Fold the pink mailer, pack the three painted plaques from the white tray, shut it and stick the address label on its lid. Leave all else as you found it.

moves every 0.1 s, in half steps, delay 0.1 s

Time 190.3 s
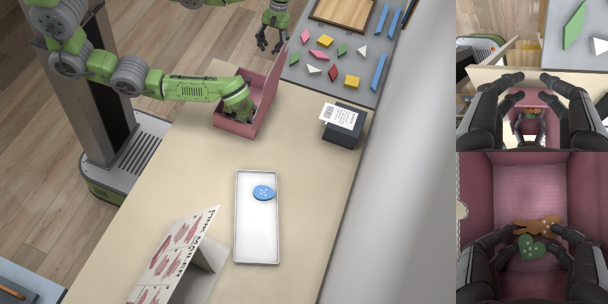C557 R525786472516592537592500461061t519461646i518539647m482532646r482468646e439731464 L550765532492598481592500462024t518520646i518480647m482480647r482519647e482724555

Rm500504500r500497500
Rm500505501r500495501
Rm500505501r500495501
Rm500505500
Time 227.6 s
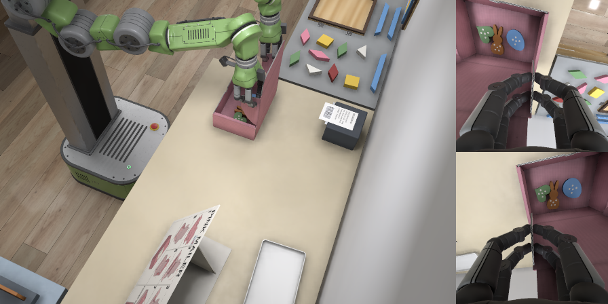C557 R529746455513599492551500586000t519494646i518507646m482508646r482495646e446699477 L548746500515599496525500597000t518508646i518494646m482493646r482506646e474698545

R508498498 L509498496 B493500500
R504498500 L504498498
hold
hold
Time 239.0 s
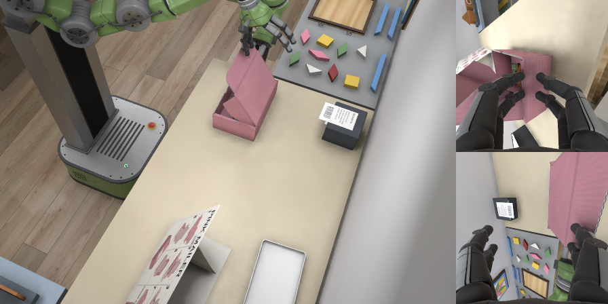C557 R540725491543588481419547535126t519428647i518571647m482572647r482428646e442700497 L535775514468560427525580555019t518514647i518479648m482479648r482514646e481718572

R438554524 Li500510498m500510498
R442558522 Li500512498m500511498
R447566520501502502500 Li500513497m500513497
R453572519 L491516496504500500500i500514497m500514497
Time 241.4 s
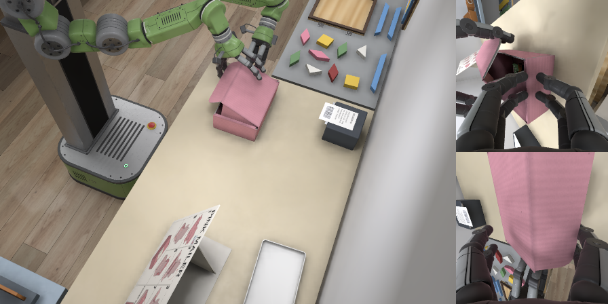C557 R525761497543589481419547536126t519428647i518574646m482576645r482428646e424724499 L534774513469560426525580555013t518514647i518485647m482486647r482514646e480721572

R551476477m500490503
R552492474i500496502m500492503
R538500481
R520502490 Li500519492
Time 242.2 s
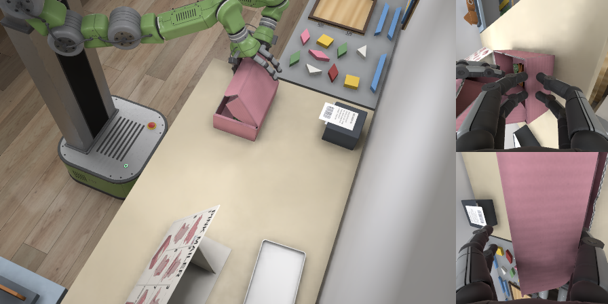C557 R537757492543588481419547536126t519428647i518570648m482567648r482428646e435716498 L534774513468560426525580554013t518514647i518485647m482486647r482514646e480721572

Rm500502499
R490496503t500505500i500497499m500502499r500505500
R462480517t500511500i500501499m500502499r500511500
R440464528t500512500r500512500
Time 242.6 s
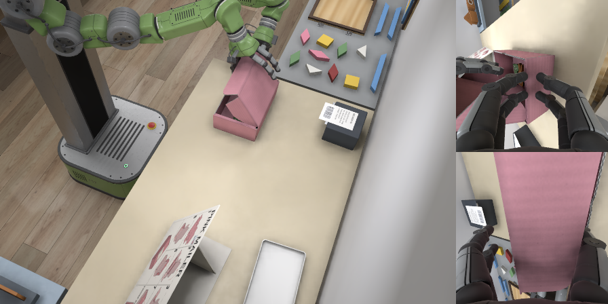C557 R535756493543588481419547536123t519431647i518570647m482570647r482431647e434717498 L534774513468560426525580554013t518514647i518485647m482486647r482514646e480721572

R436448528503500505500t500510500i500503500r500512500 Li500520491
R448438521504500512500t500506500m500501500r500512500 Lm500516493
R472432512506500517500t500504500r500512500
R497434504509500522500t500504500r500512500
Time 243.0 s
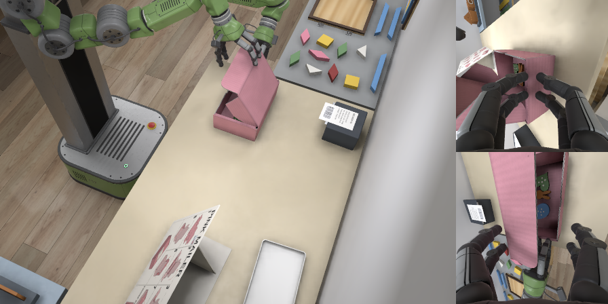C557 R522744498539590483418543537113t519443647i518573646m482571646r482447647e426716499 L534774513469560426525580554012t518514647i518486646m482487646r482514646e480721572

R519442493511500526500t500504500r500512500
R533458486511500526500t500504500r500512500
R538476483512500523500t500504500r500512500
R530490485510500520500t500503500r500505500
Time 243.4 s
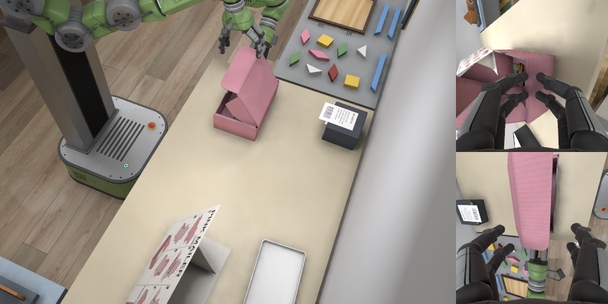C557 R526733497522597490411524539108t519448647i518573647m482571646r482461647e437698498 L535774513469560426525580554012t518514647i518486646m482486646r482514646e480721572

R510502493505500511500t500503500r500505500
R494508501502500504500t500503500 Li500520492m500515494
R489510505502500504500t500504500
R493510504t500504500
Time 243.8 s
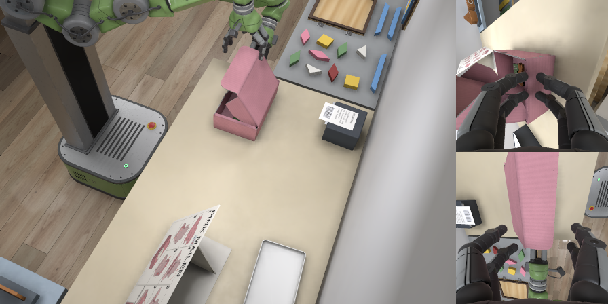C557 R527734496514599494410515540104t519452647i518573647m482571646r482467647e444690496 L535774513469560426525580554012t518514647i518486646m482486646r482514646e480721572

Rt500503500
R499502498t500503500
hold
Rt500502500
hold
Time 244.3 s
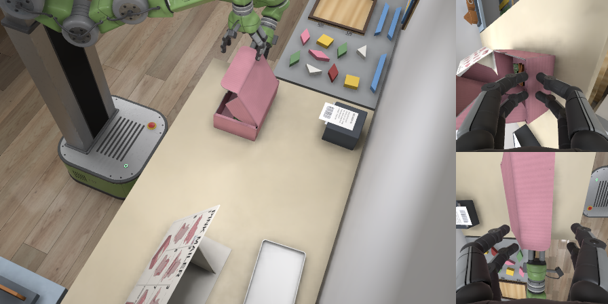C557 R527735496513599494410515540100t519457647i518573647m482571646r482468647e444690496 L535774513469560426525580554012t518514647i518486646m482486646r482514646e480721572

Rt500501500 Li500520493
R502502499t500501500 Lm500515495
R504504498t500501500
Rt500493500i500494502m500493502r500506499 Lm500514495
Rt500490500i500499500m500498500r500501500
Rt500497500i500494500m500494500r500499500
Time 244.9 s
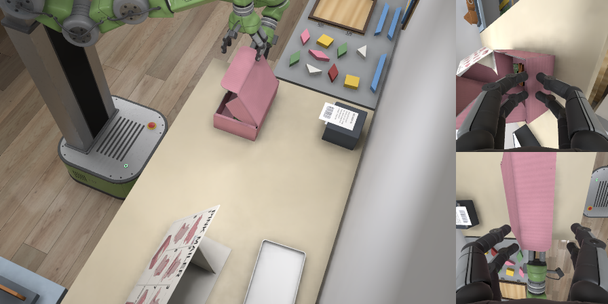C557 R527735496513599494410514540100t519455647i518570648m482568647r482470646e444690496 L535774514469560426525580554012t518514647i518486647m482486647r482514646e480721572

Rt500506500i500491499m500491499 Li500520492
Ri500490499m500489499
Ri500490499m500489499
Rt500503500i500489500m500488500
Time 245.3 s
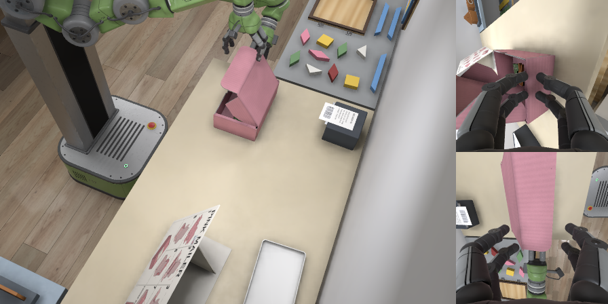C557 R527735496513599494410515540088t519457647i518561647m482559647r482468646e444690496 L535774514469560426525580554012t518514647i518486647m482486647r482514646e480721572

Ri500488500m500487500
Rt500503499i500488500m500487500
Rt500506500i500488500m500488500
Rt500504500i500488500m500488500
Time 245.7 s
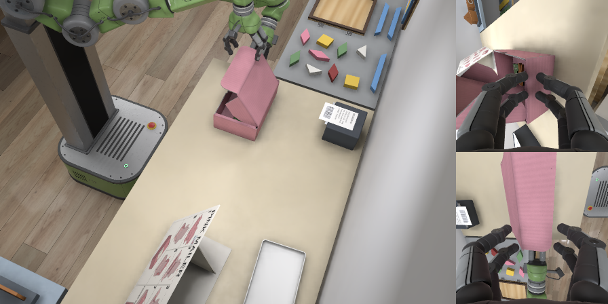C557 R527735496513599494410515540072t519460647i518548647m482545646r482468646e444690496 L535774514469560426525580554012t518514647i518486647m482486647r482514646e480721572

Rt500505500i500488500m500495500
Rt500504500i500495500m500495500
Ri500495500m500497500
Rt500505499i500493499m500492499r500507499
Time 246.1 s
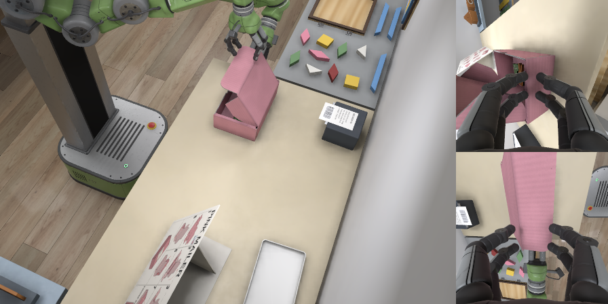C557 R527735496513599494410515540053t519466647i518535647m482535646r482468646e444690496 L535774514469560426525580554012t518514647i518486647m482486647r482514646e480721572

R504502496501498502500t500501500i500497500m500498500r500500501
R508504494501496502500r500499500e512504496 Lm500513494
R510504493500496500500
R506510495
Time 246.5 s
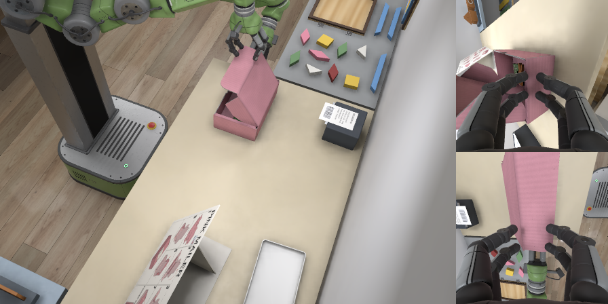C557 R528735496512599494409514539046t519469646i518531646m482531646r482470647e445690496 L535774514469560426525580554012t518514647i518486647m482486647r482514646e480721572

R498522501502498499500 Li500520491
R485540505 Lm500513495
R479550508
R481554507496500493500 Li500520492
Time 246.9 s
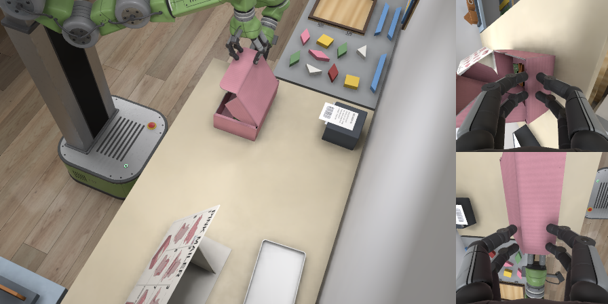C557 R527740496513599495408514538047t519468647i518532647m482532646r482468646e444695496 L535774513468560426525580554012t518514647i518486646m482486646r482514646e480721572

R487552504489500474500
R490542503484500459500
R499532498483500462500
R511526495487500470500i500498500
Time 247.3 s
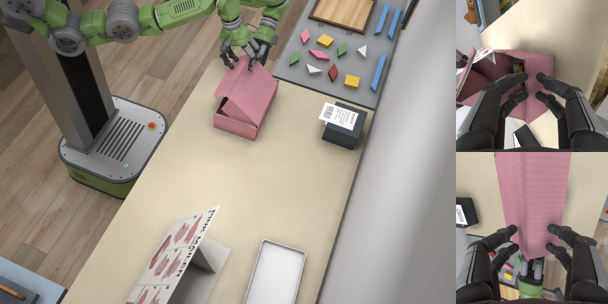C557 R524750497530595488412532536049t519468647i518534647m482532646r482468646e432712498 L535774513468560426525580554012t518514647i518486646m482486646r482514646e480721572

R521528492494500487500i500497500
R524528490500500500500 Lm500512496
R518518491
Ri500496499m500498500
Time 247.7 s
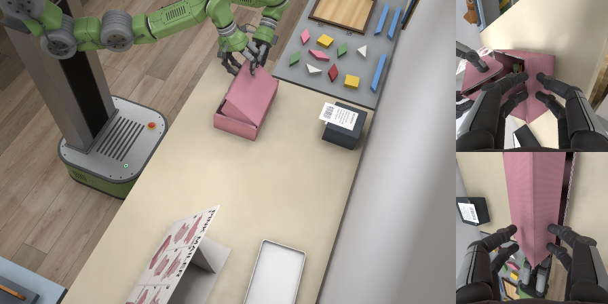C557 R527755496540590484417543534049t519468647i518534647m482533646r482468646e429719498 L535774513469560426525580555012t518514647i518486646m482486646r482514646e480721572

hold
hold
R498518501497500495500i500496500m500497500 Lm500512496
R495532503496500491500m500497501
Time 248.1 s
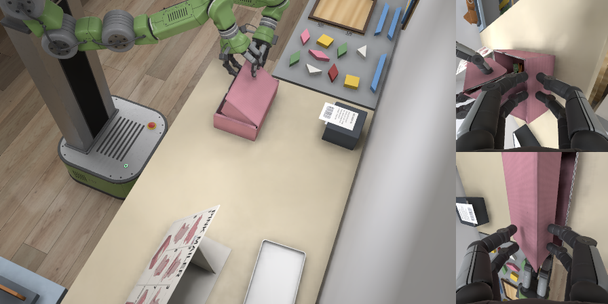C557 R528756496540590484417543534048t519468647i518533646m482533646r482468646e429719498 L535774513469560426525580555012t518514647i518486646m482486646r482514646e480721572

R494536501496500493500i500496500
R496532500497500495500
R492534502497500495500m500498500
R487534504
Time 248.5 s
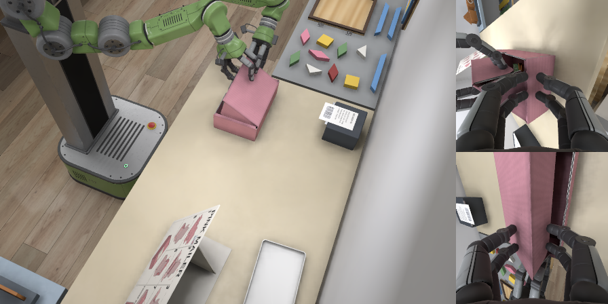C557 R526764497545587481419549533048t519468647i518532646m482532647r482467646e423727499 L535774513469560426525580555012t518514647i518486646m482486646r482514646e480721572

R471526510502500504500i500497500
R461516515506500513500m500498499 Li500520493m500512497
R462514514507500514500
R468520512505500515500i500501500r500503500
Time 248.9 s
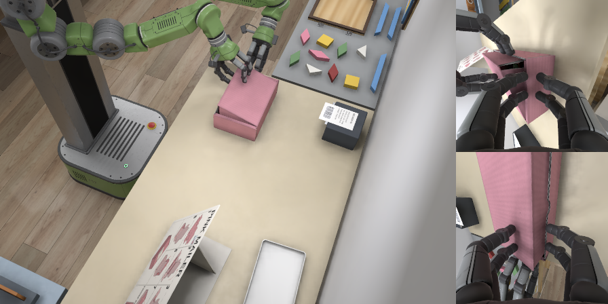C557 R520767499541590483417544534047t519466647i518530646m482530647r482466646e420728499 L535774514469560426525580555012t518514647i518486647m482486647r482514646e480721572

R474526511t500503499i500502500m500501500 Li500521492m500512496
R481532507m500502500
R490530503500500500500t500502500i500502500r500504500
R497526499499500498500i500501500
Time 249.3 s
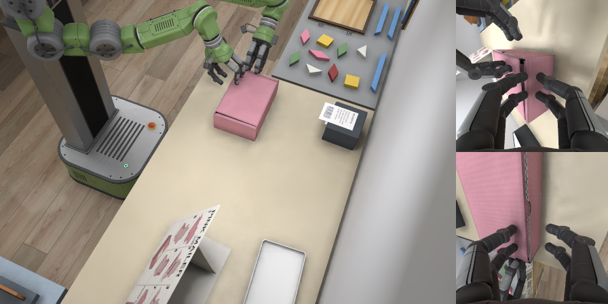C557 R514773501537592485415540535046t519469646i518531646m482531646r482466647e417730499 L535774514469560426525580555013t518514647i518485647m482486647r482514646e480721572

R502518499t500499500r500505500 Li500521491
R502512499t500499500
Rr500505500
hold
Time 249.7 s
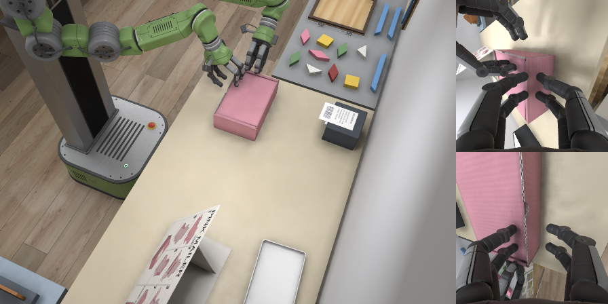C557 R514775501539591484416542535047t519468646i518532646m482532646r482467646e416731499 L535774513469560426525580555012t518514647i518486647m482487647r482514646e480721572

R499512498 Lm500511496
Rr500506500
Rt500496500i500503500m500503500r500503500 L491524500t500502500i500518492m500508496r500502500
R502506499t500490500i500509500m500509500r500496501 L491512500t500505499i500515492m500505496r500505500
R502498499t500487500i500512500m500512500r500491501 L491496500t500505500i500513493m500503497
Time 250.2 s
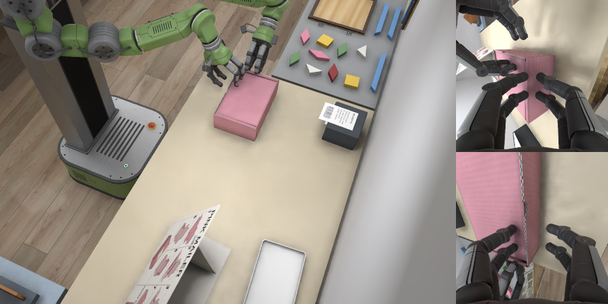C557 R514775501539591484416542535048t519468646i518532646m482532646r482466646e415732499 L535774513469560426525580555012t518514647i518486647m482487646r482514646e480721572

R499490498t500491500r500489501 L492480502t500503500i500511494m500501498
R499482498t500497500m500505500r500489500 L495464503i500508495m500497500
R498474501r500496499 L496452500i500492503m500493502
R494472501 L496450497501502497500i500486506m500493503
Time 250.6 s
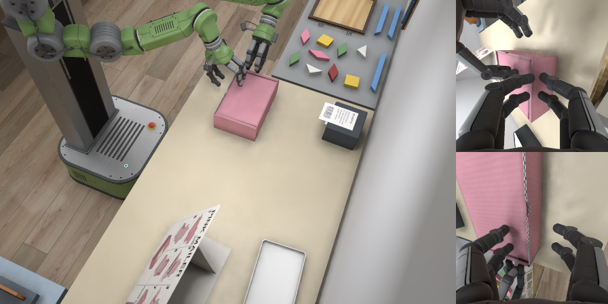C557 R515773501537591485415541535071t519456646i518543647m482543647r482457647e416731499 L534770513468561428524579556006t518519647i518497640m482489644r482519646e478720572

R496474500r500501500 L511456481506510481500i500486506
R497476499 L524466463515518463500i500491503m500497501
R499474498 L525478461522524449500
R499474494502500499500 L519484466523528439500
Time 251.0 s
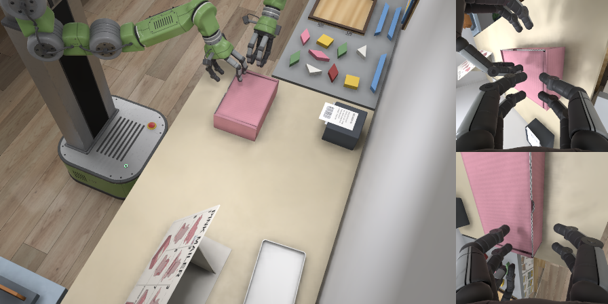C557 R515767501537591484415541535071t519456646i518544646m482544647r482456647e417728499 L538761509475572436544568559020t518519647i518482646m482482646r482519646e478716567

R495476476506500499500 L513484471524530437500
R488480454512500496500 L513484471523530435500
R486482440515500495500 L513488471525528434500
R486486436518500496500 L513490469526528436500
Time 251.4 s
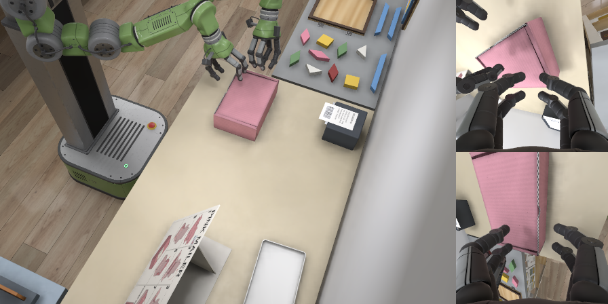C557 R514763496539592489416540536071t519456646i518544646m482544647r482456647e416727497 L542759504497587451577533554022t518519647i518481646m482481646r482519646e473720561

R488486435521498496500 L513490469524530437500
R488486435525498496500 L514494470524530437500
R488484435527498496500 L513496471523528435500
R488484435526500494500 L513496471525528434500
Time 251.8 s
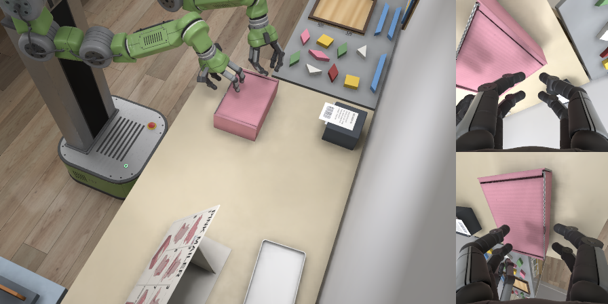C557 R512760482542591504417536542071t519456646i518544646m482544647r482456647e413727488 L547757497531588464592482536022t518519647i518481646m482481646r482519646e464729555

R488484436526500494500 L513496473525528434500
R488486436526498494500 L513496473523530435500
R488486435522498496500 L515498472523530435500
R486486436521500496500 L518498473523528435500
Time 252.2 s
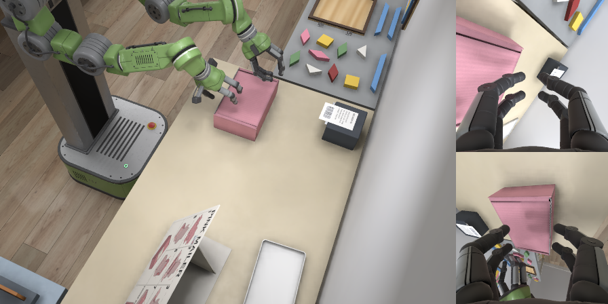C557 R509756467546586524418530548071t519456646i518544646m482544647r482456647e412725477 L552755490566568468573432505022t518519647i518481646m482481646r482519646e452742554

R488486439518500496500 L523496466520526441500
R489486443513498496500 L527492460516522452500
R494490465508500498500 L518494473509512473500
R496498488 L504498491502504490500
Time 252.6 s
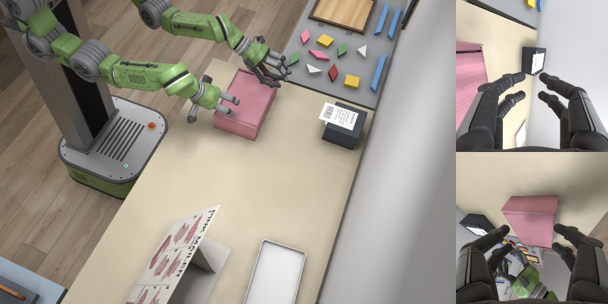C557 R507753455548581534418527551071t519456646i518544646m482544647r482456647e412723471 L557753483581546464543411484022t518519647i518481646m482481646r482519646e449746554

hold
hold
hold
hold
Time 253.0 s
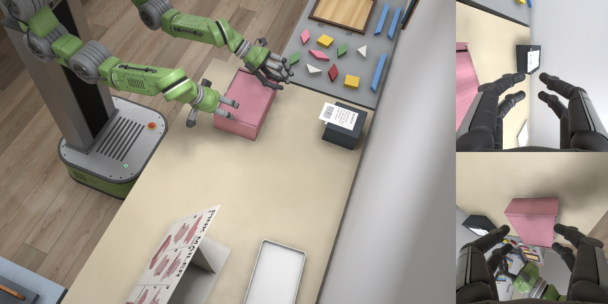C557 R507753453548581535418526552071t519456646i518544646m482544647r482456647e413723470 L558753482582542463538409482022t518519647i518481646m482481646r482519646e449746554

R497498504 L501502502
L502502504
R498496505
hold
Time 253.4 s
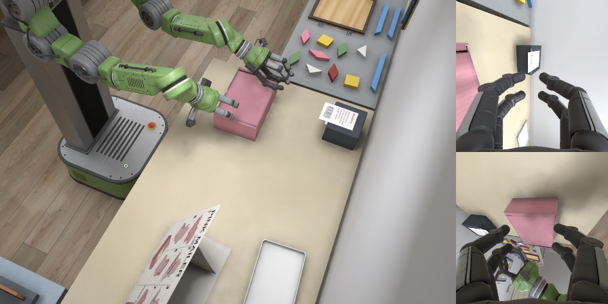C557 R507753454548581535419526552071t519456646i518544646m482544647r482456647e412723470 L558753482582542463539409482022t518519647i518481646m482481646r482519646e449747554

hold
R498500501
B503500500
B513500500
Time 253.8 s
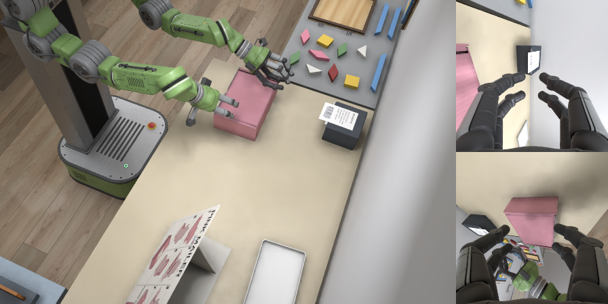C557 R507753454548581535418526552071t519456646i518544646m482544647r482456647e412723470 L558753482582542462539409482022t518519647i518481646m482481646r482519646e449747554

B525500500
B535500500
B539500500
B537500500
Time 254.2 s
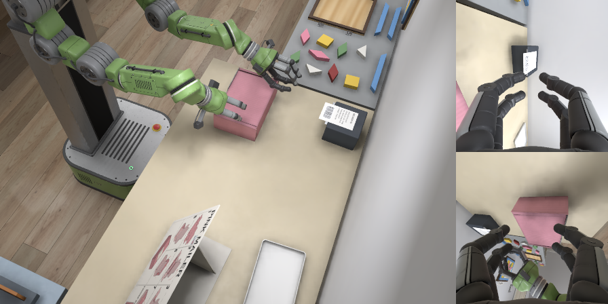C557 R515752450548581535419526552071t519456646i518544646m482544647r482456647e422723466 L566752479583542462538409482022t518519647i518481646m482481646r482519646e458746550

B530500500
B518500500
hold
hold
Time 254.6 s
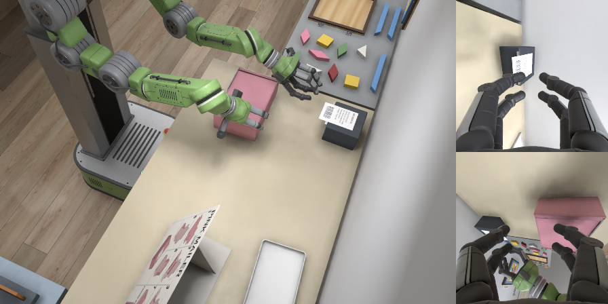C557 R529753444547581535418525552071t519456646i518544646m482544647r482456647e433723462 L580754473582543463539410482022t518519647i518481646m482481646r482519646e469747545

hold
hold
hold
hold
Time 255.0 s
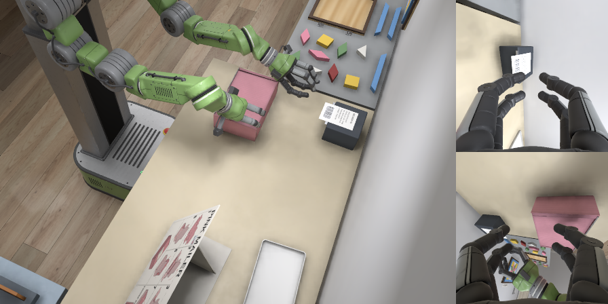C557 R527752445548581535419526552071t519456646i518544646m482544647r482456647e433723461 L578753473583542462538409482022t518519647i518481646m482481646r482519646e470746545

hold
hold
hold
hold
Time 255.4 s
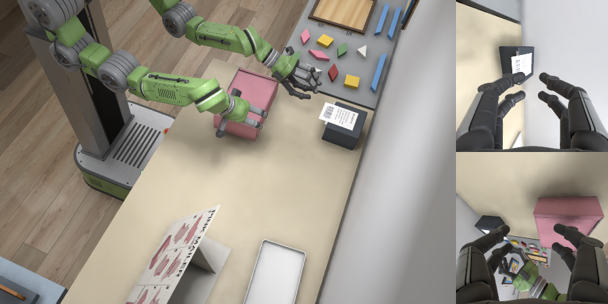C557 R528753445548581535418526552071t519456646i518544646m482544647r482456647e433723461 L579753473582542462539409482022t518519647i518481646m482481646r482519646e470747545

L474520470
L450540440
L438548430
L441546431
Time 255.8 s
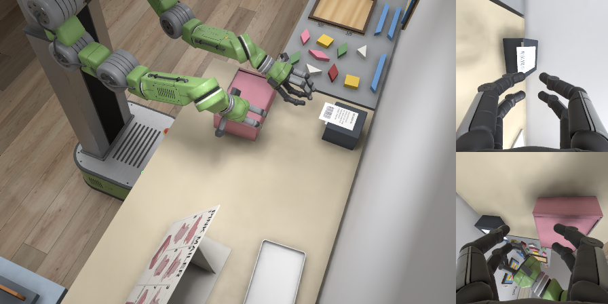C557 R528753445548581535418526552071t519456646i518544646m482544647r482456647e433723461 L573758467582543462539410482022t518519647i518481646m482481646r482519646e467747543

L462556436500498500500
L487562446
L498542470
hold
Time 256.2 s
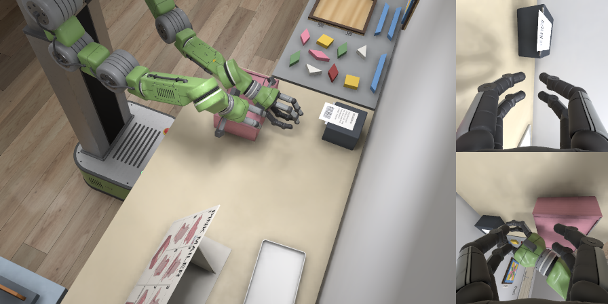C557 R527753445548581535419526552071t519456646i518544646m482544647r482456647e433723461 L565770453583542464539409483022t518519647i518481646m482481646r482519646e465747536

hold
hold
hold
hold
